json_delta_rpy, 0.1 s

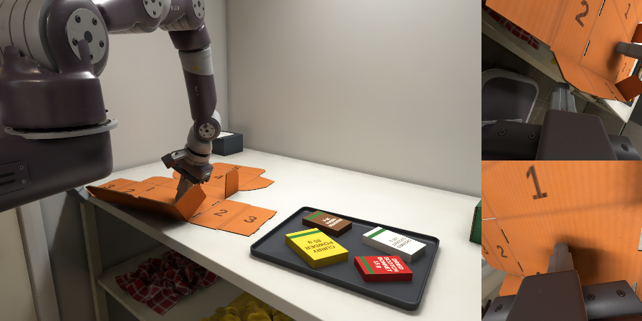R 470 -10 15, 0 43 -90, 1 -90 -43, 0. L 308 177 32, 40 -54 -74, 20 -74 64, 0. Base. Camera -203 -615 362, 82 51 -27, 53 -85 -1

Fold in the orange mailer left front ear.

{"left": {"position": {"x": 6.6, "y": 2.0, "z": -2.0}, "rotation": {"roll": 0.2, "pitch": 0.0, "yaw": 0.5}}}
